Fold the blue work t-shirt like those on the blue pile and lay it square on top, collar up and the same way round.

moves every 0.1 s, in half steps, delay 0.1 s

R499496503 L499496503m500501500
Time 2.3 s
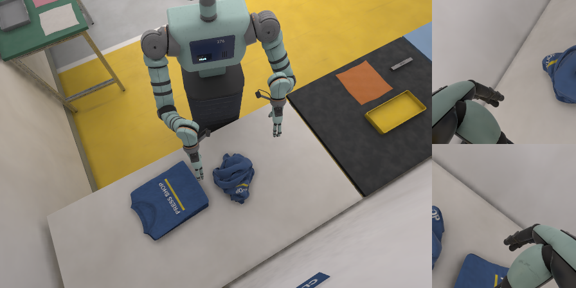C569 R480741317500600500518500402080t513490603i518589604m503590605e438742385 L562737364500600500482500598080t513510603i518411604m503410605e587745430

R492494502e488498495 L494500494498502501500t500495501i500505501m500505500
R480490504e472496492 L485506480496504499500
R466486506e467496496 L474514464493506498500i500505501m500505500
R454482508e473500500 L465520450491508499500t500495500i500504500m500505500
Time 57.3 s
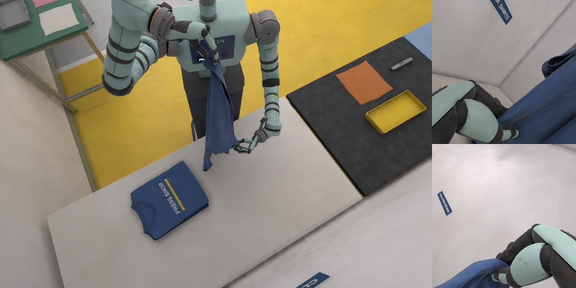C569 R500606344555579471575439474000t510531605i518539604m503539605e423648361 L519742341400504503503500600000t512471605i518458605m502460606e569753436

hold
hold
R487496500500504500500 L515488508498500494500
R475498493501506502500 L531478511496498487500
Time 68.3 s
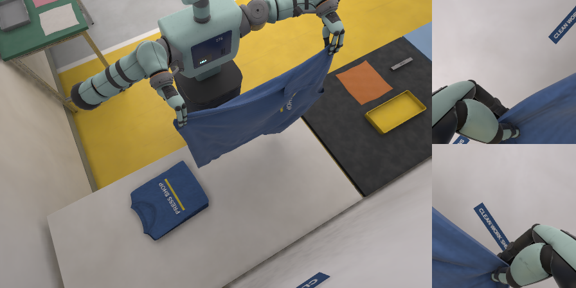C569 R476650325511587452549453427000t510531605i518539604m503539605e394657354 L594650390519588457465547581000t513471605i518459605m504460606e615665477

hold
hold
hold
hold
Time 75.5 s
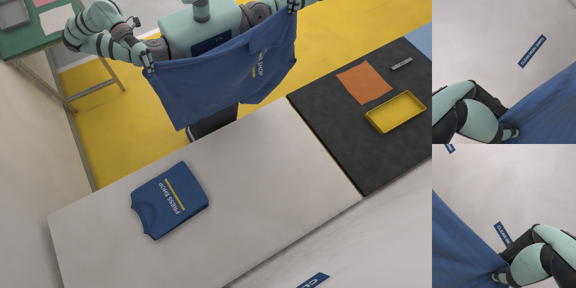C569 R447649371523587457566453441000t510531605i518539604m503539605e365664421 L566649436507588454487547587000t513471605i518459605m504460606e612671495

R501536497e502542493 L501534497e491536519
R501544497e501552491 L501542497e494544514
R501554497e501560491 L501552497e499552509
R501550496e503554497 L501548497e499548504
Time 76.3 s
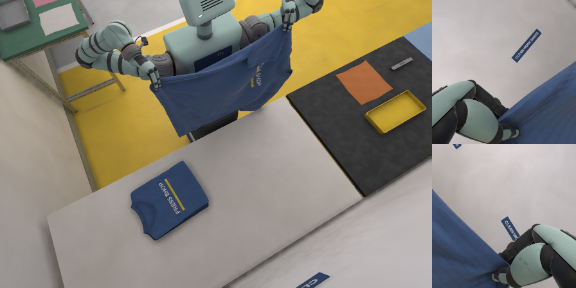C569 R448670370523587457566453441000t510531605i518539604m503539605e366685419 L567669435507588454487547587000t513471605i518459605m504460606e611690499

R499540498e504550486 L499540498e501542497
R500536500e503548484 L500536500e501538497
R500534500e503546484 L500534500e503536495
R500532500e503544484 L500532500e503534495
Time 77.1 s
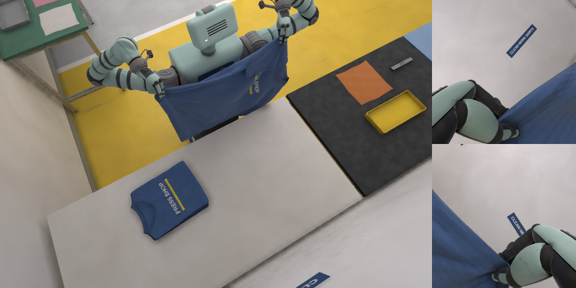C569 R448685371523587457566453442000t510531605i518539604m503539605e367705412 L567684435507588454487547587000t513471605i518459605m504460606e611706498

hold
hold
hold
hold
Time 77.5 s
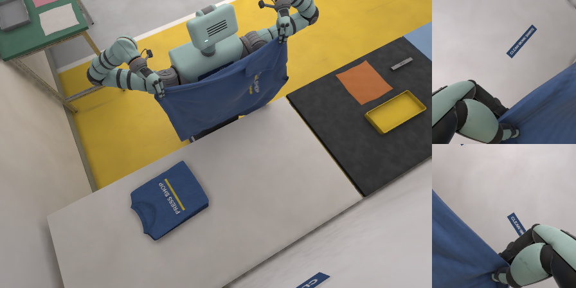C569 R447684371523587457566453442000t510531605i518539604m503539605e367705412 L566684436507588454487547587000t513471605i518459605m504460606e611706498

hold
hold
hold
hold
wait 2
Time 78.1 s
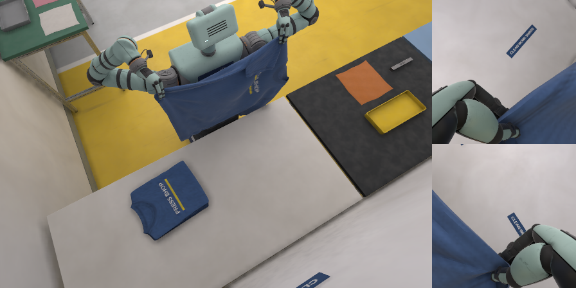C569 R448684371523587457566453441000t510531605i518539604m503539605e367705412 L566684436507588454487547587000t513471605i518459605m504460606e611706498

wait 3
R507498487500496500500e498500473 L507498487500504500500
R513498475499492498500e498500448 L515498474500508500500
R521500460501488497500e502498432 L523500461500512500500
R527500447502484499500e503492438 L530500450500514500500
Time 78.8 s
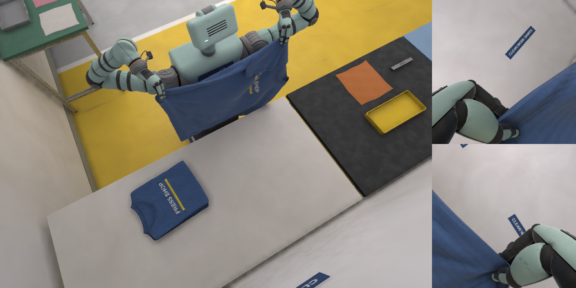C569 R449684368525587457568453444000t510531605i518539604m503539605e367705406 L568684433505588453489547588000t513471605i518459605m504460606e611707497

R532500442502482499500e506488452 L533502445500516500500
R532500442500482500500e506486460 L534502443498518501500
R531500444499482498500e507486464 L535502445497518499500
R531502446499482498500e508486466 L533502445499516498500
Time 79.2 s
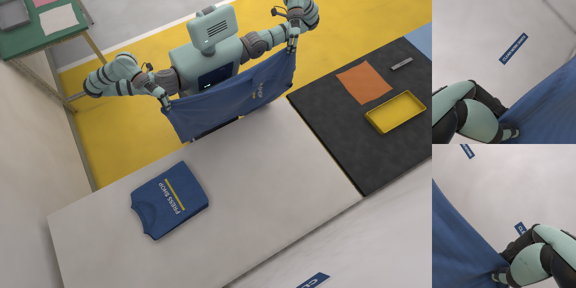C569 R455685356531588463574453452000t510531605i518539604m503539605e368703394 L574685421499589454500546589000t513471605i518459605m504460606e613711495

R529504447499488498500e510480472 L531504446498510501500
R527504445499494498500 L530506449498506501500
R527508447500500500500 L529510451499500498500
R529514451500504500500 L529514451499494498500
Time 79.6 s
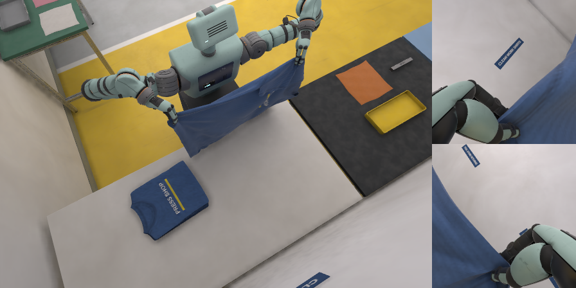C569 R462686345535587466578453459000t510531605i518539604m503539605e370698387 L581686410495588454508547588000t513471605i518459605m504460606e614711493

R527520454499506498500 L527518452498492501500
R527524452497508499500 L527522452498492501500
R527528452497508499500 L527528452497494499500
R525532454499508498500 L527532454497494499500
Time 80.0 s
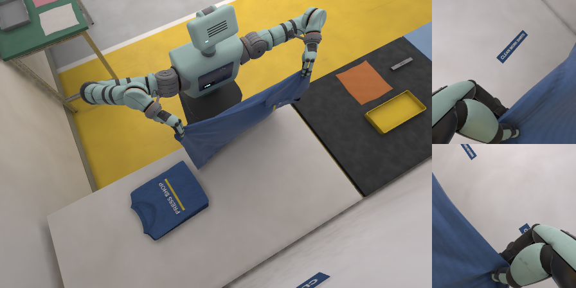C569 R469691332534588465577453456000t510531605i518539604m503539605e373694381 L588691397497589454504546588000t513471605i518459605m504460606e614707492

R526536456500508500500 L525536454500492500500
R526540456498506501500 L523540455500492500500
R524544457498506501500 L522542457498492501500
R522546457500508500500 L522544457498494501500
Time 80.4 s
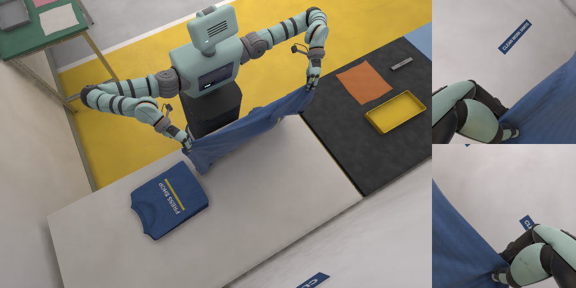C569 R475700321532587463574453453000t510531605i518539604m503539605e377691374 L594700386500589454500546589000t513471605i518459605m504460606e613703491

R521546462499508498500 L521546460499494498500
R518544465497506499500 L521542466499492498500e444370495
R512534473 L515532474e450396482
R507524483500504500500 L507524481498498501500
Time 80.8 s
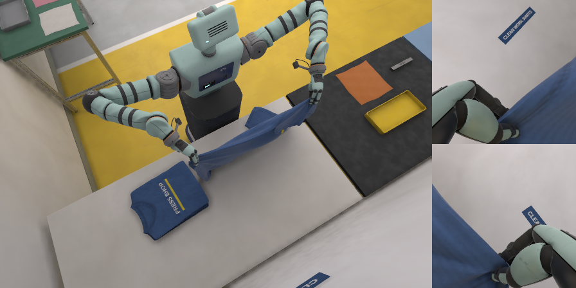C569 R480711312530587462572453449000t510531605i518539604m503539605e381690367 L599711377503588453495547588000t513471605i518459605m504460606e606684491

R504514492 L503514491
hold
R501496504
hold
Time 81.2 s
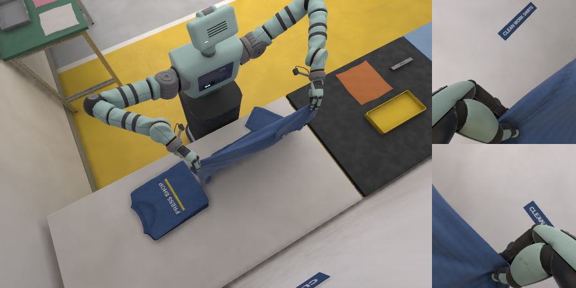C569 R481715309529587461571453447000t510531605i518539604m503539605e383690365 L600715374503588453495547588000t513471605i518459605m504460606e603677488

hold
hold
R498496501 L497496503
R497496503 L497496505
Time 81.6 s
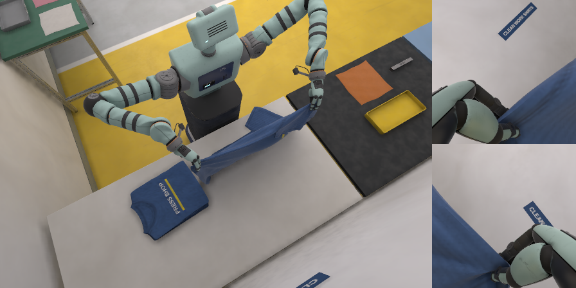C569 R481714309529587461571453448000t510531605i518539604m503539605e383690365 L600715374503588453494547588000t513471605i518459605m504460606e603677488

hold
hold
hold
hold
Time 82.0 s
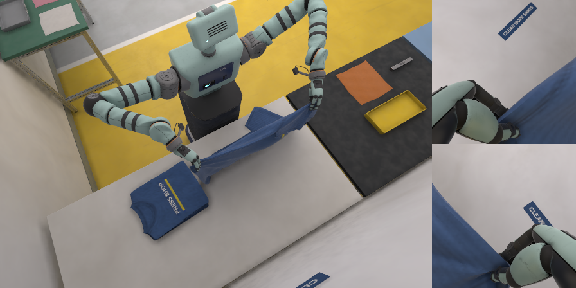C569 R481714309529587461571453448000t510531605i518539604m503539605e382690365 L600714374503588453494547588000t513471605i518459605m504460606e603677488

hold
hold
R499496503
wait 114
Le513518500
Le523536501
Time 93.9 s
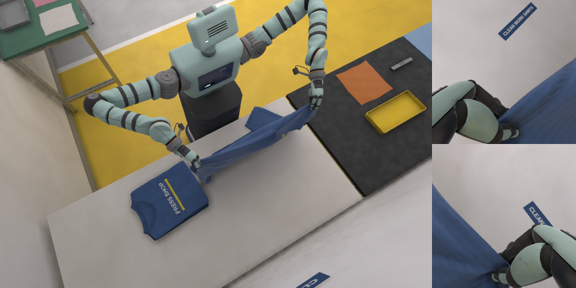C569 R481714309529587461571453448000t510531605i518539604m503539605e383690365 L600714374503588453494547588000t513471605i518459605m504460606e603677488

Le521536502
Le515528500
L499498503500500500500e510520499
Le508514498
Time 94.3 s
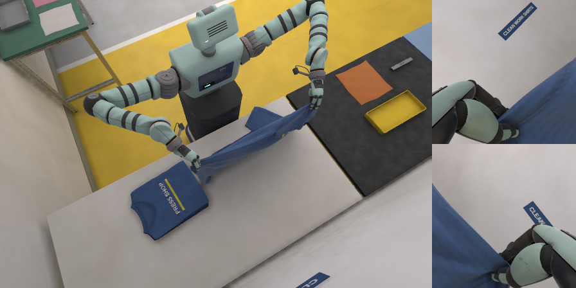C569 R481714309529587461571453448000t510531605i518539604m503539605e383690365 L600715374503588453494547588000t513471605i518459605m504460606e607685488

hold
Le506510498
hold
hold
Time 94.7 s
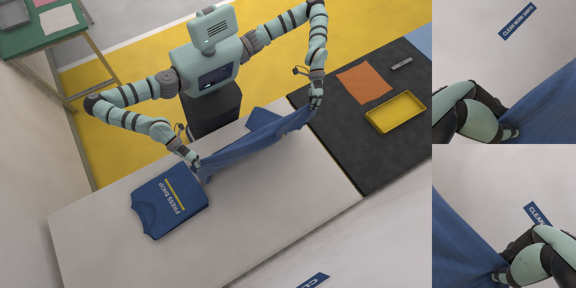C569 R481714309529587461571453448000t510531605i518539604m503539605e383690365 L600715374503588453494547588000t513471605i518459605m504460606e608687488

L499494503
hold
hold
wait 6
R491492518 L491492518
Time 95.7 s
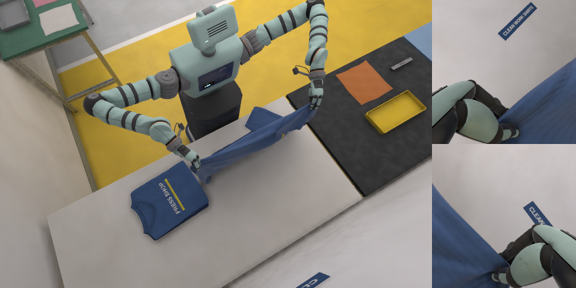C569 R481714309529587461571453448000t510531605i518539604m503539605e383690365 L600714374503588453494547588000t513471605i518459605m504460606e609688488

R481486533 L481486533
R476484543 L476484543
R478486543 L478486543
R490496522 L488494521500498500500
